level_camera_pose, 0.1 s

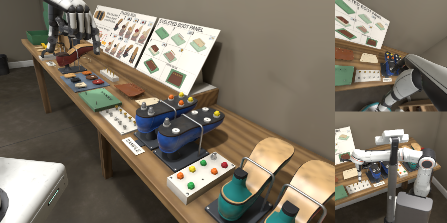R -277 165 687, 0 100 -1, 100 0 7, 81, tips 22 -5 178, 22 133 178, 9 62 105, -14 57 94, -31 55 85. Base. Camera 458, 3 48 88, 100 -6 0
R431541422500600499600500507081t500500500i500500500m500500500r500500500l500500500 B500500500

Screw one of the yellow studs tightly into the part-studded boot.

R441544415500600500596500527072t500505499i500489500
